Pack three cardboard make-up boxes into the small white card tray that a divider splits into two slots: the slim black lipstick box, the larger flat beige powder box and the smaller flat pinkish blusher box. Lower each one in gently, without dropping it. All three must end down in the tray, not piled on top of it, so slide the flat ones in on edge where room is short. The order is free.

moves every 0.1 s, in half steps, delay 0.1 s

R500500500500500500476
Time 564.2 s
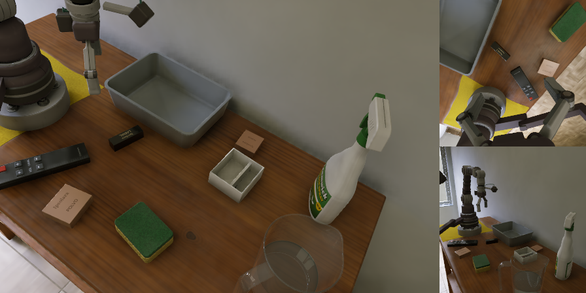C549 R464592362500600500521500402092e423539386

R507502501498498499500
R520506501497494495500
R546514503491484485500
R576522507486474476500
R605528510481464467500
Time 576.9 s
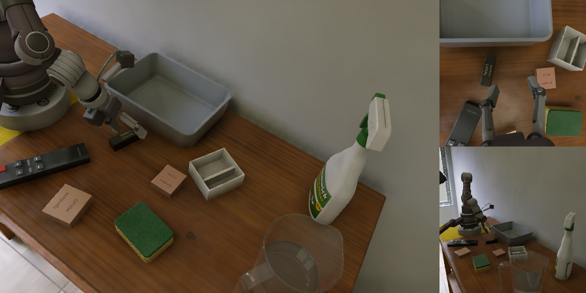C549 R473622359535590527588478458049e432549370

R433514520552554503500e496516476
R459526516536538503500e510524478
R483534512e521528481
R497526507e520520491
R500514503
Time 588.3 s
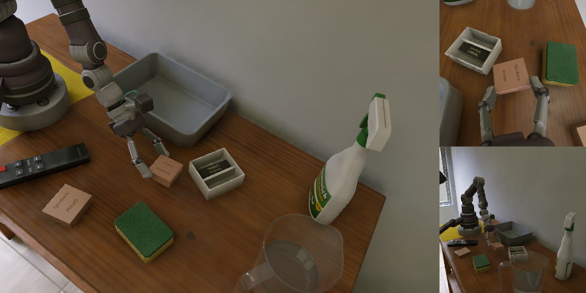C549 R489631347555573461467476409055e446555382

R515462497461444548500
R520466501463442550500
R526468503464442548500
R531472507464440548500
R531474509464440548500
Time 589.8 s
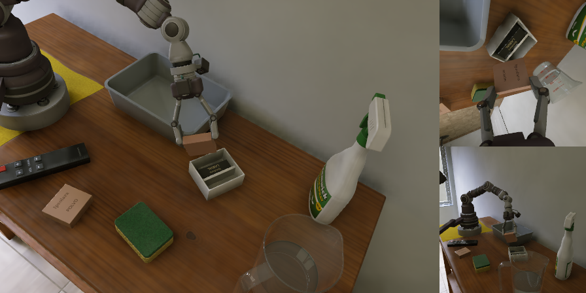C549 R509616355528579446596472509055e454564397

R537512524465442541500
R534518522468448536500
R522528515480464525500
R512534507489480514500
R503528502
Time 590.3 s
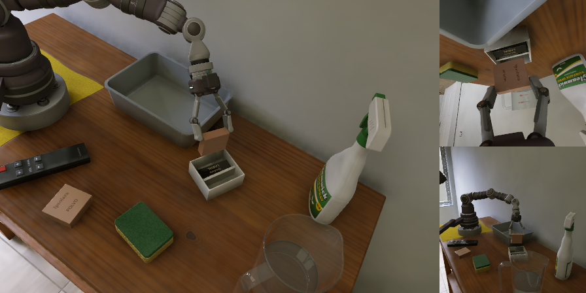C549 R517619360529573438586508550055e457575399

hold
R500504500
hold
hold
R500506500
R500512500
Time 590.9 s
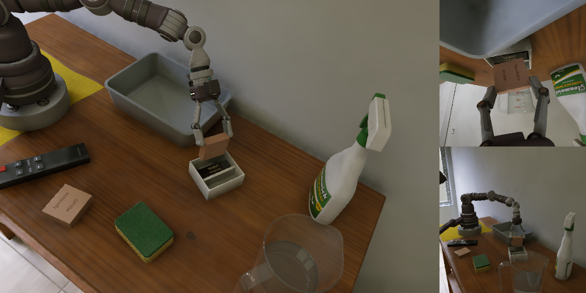C549 R517623360530573438584511553055e458578399

R500516500
R500518500
R500520500
R500520500
R500522500
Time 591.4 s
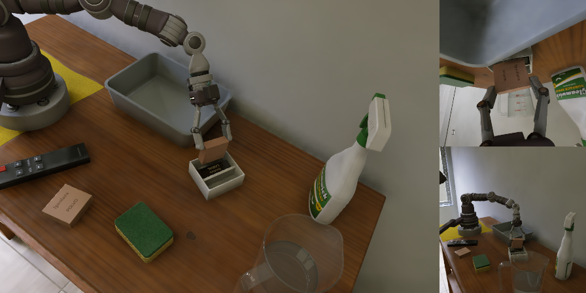C549 R517626360530573438584511553055e458580398

R500522500
R500520500501500496500
R497520500502500494500
R496518499506500489500
R493518497507500488500
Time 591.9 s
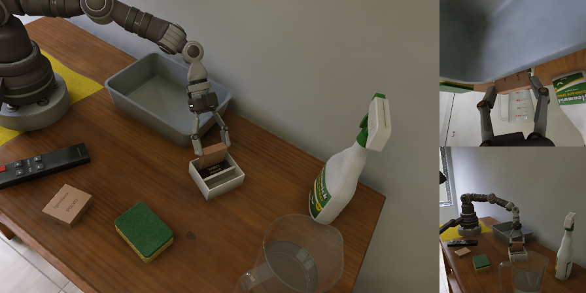C549 R517631360531572438584509553055e458582399

R495518496507500488500
R497514498
R498510499502500497500
hold
hold
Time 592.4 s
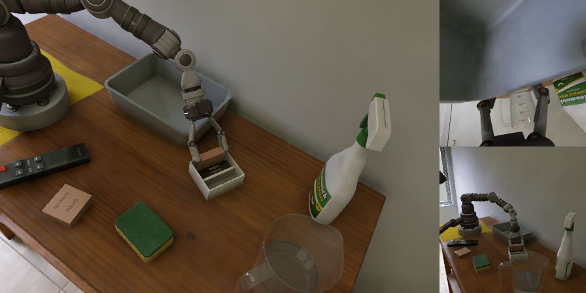C549 R516634359536573441585501553055e458581401

hold
R500500500500500500510
R500500500500500500509
hold
hold
hold
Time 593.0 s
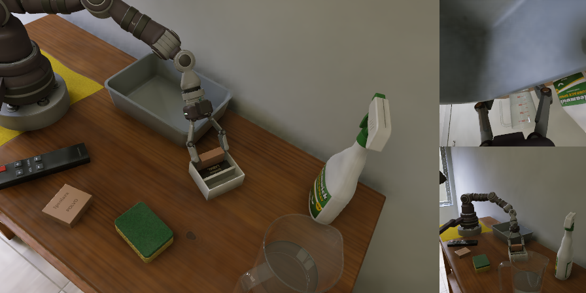C549 R516634359536573442585501553063e458581401

hold
R499494502
R496482505
R488462508500502500522
R475442508500508500500
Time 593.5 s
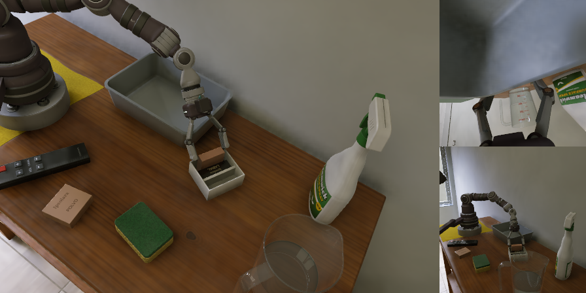C549 R516632360536573442585501553064e457580401

R447440496499522502500
R412456476496540502500
R382478459494556501500
R366492449493562502500
R360500447492564501500
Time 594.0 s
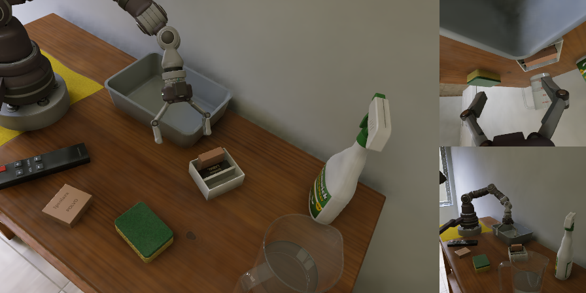C549 R499623356520572433595502530086e453568407

R360506447492564501500
R360510447490564500500
R360512447490562500500
R369518449490556500500
R382528452490550500500
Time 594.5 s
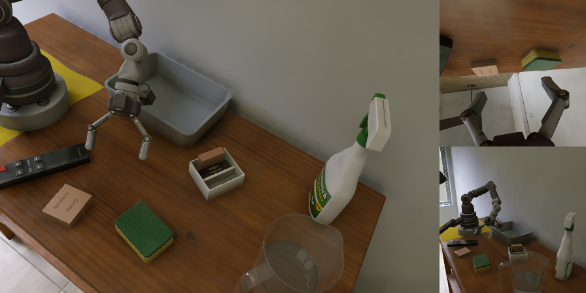C549 R469625344487567427599501484086e451564408

R412536460493538499500
R446538472
R477530484
R493518492
hold
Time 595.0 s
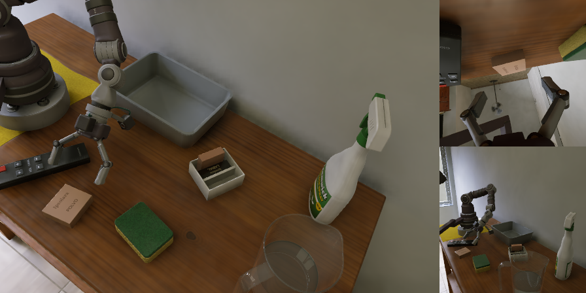C549 R455632337473565429593500464086e454568403

hold
hold
R498512496500500500490
R498526490
R494540485
R494548482
